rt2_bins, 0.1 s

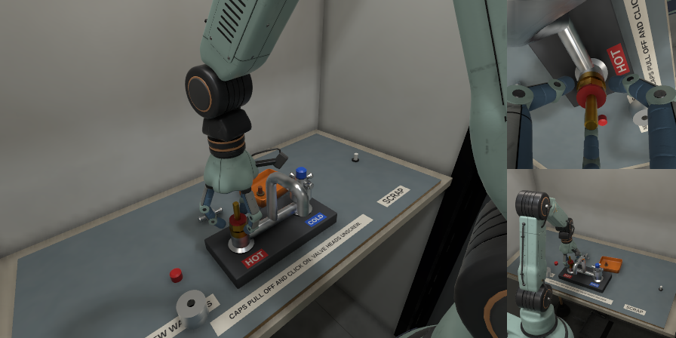R 352 72 111, 0 0 -100, -57 82 0, 46, tips 0 -31 146, 27 15 146, -27 15 146. Base. Camera -1 254 456, 72 -47 -51, -58 -81 -8

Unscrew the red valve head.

0 128 128 128 128 128 88 173 128 128 128 128 128 128 128 128 128 128 128 128
